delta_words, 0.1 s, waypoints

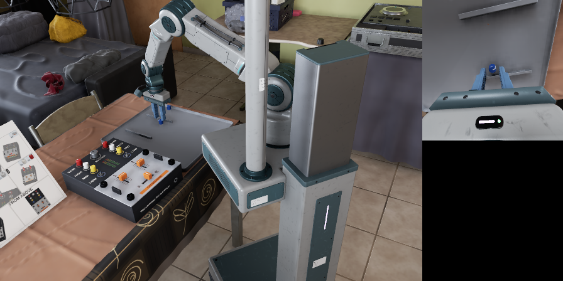R -264 797 1387, 0 100 0, -80 0 60, 29. Base. Camera 842, -3 56 83, 100 6 0

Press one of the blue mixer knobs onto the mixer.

R down 20 tipaway 0 B500500500
